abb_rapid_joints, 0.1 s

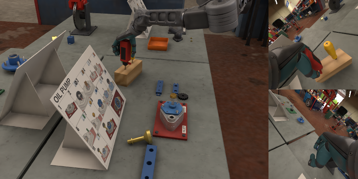R joints 0 72 28 126 72 -89 25, 441 -417 388, 1 -1 -100, 100 2 1, 13, tips 17 27 107, 17 67 108, 6 43 74, -10 41 66. L joints 76 54 -94 111 61 -44 27, 523 137 157, 0 0 -100, -77 64 0, 60, tips 15 -9 124, 21 -84 125, 4 -84 125, -12 -85 121. Torso joints 428. Base. Camera 713 1297 655, -17 -84 -52, -98 19 1
T_ROB_R: MoveAbsJ [-0.5,71.9,27.9,125.9,72.2,-89.3,25.1], vmax, fine, tool0;
T_ROB_R: g_MoveTo 12.5;
T_ROB_R: Set_thumb [17.2,27.4,106.6];
T_ROB_R: Set_index [17.3,66.5,107.7];
T_ROB_R: Set_middle [6.4,43.3,74.3];
T_ROB_R: Set_ring [-9.9,40.5,65.9];
T_ROB_L: MoveAbsJ [76.1,54.0,-94.0,111.1,60.6,-44.5,26.8], vmax, fine, tool0;
T_ROB_L: g_MoveTo 59.7;
T_ROB_L: Set_thumb [15.0,-9.5,124.2];
T_ROB_L: Set_index [21.0,-84.0,125.1];
T_ROB_L: Set_middle [4.0,-84.4,125.2];
T_ROB_L: Set_ring [-12.1,-85.5,121.5];
Set_torso [427.5];
Set_base [0.0,0.0,0.0];

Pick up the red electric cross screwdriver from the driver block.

T_ROB_L: g_MoveTo 53.5;
T_ROB_L: Set_thumb [15.0,-14.5,124.2];
T_ROB_L: Set_index [21.1,-78.0,125.1];
T_ROB_L: Set_middle [4.0,-79.4,125.2];
T_ROB_L: Set_ring [-12.1,-80.5,121.5];
